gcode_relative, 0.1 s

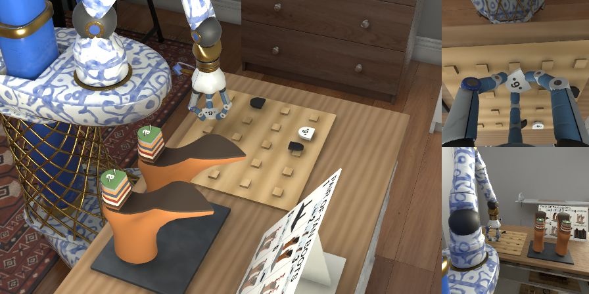R 385 9 74, 1 1 -100, 58 82 1, 35, tips 0 -24 146, 23 13 146, -22 12 146. Base. Camera 882 -1193 1100, -27 70 -66, 94 35 -2

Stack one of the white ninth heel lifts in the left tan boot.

G91 G1 X2.3 Y-6.1 Z26.4 A0.2 B0.0 C-8.9 S19.9
